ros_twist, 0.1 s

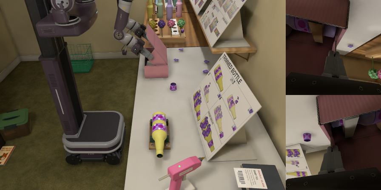R 477 -127 139, 76 0 -65, 3 100 3, 2. L 477 115 140, 75 0 -66, -3 100 -2, 2. Base. Camera 529 -1417 777, -7 82 -57, 100 5 -5

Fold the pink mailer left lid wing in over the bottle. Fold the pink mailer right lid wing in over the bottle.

right_twist: {linear: {x: 0.000, y: -0.001, z: -0.007}, angular: {x: 0.00, y: 0.00, z: 0.00}}
right_gripper: {position: 0.000}
left_twist: {linear: {x: -0.003, y: 0.001, z: -0.004}, angular: {x: 0.01, y: -0.08, z: -0.01}}
left_gripper: {position: 0.000}
cmd_vel: {linear: {x: 0.000, y: 0.000}, angular: {z: 0.00}}
